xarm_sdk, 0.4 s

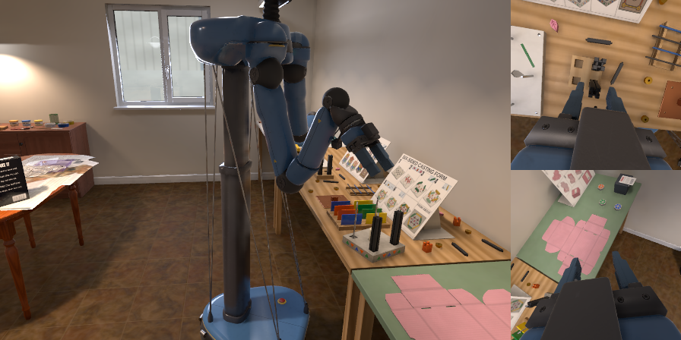R 463 -436 1257, 61 -35 -71, -50 -87 0, 60. L 174 731 983, 32 13 -94, 38 -92 0, 44. Base. Camera 413 -1328 1523, -30 90 -31, 95 32 1
right.set_servo_cartesian([463.4, -436.4, 1257.2, -179.7, -44.8, -30.2])
right.set_gripper_position(543)
left.set_servo_cartesian([174.3, 731.1, 983.4, 179.9, -19.9, 22.6])
left.set_gripper_position(396)
base.move(0.0, 0.0, 0.0)

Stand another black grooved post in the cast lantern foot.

right.set_servo_cartesian([463.3, -436.2, 1257.2, -179.7, -44.8, -30.2])
left.set_servo_cartesian([173.9, 731.3, 973.6, 179.9, -19.9, 22.6])
base.move(0.1, 0.0, 0.0)
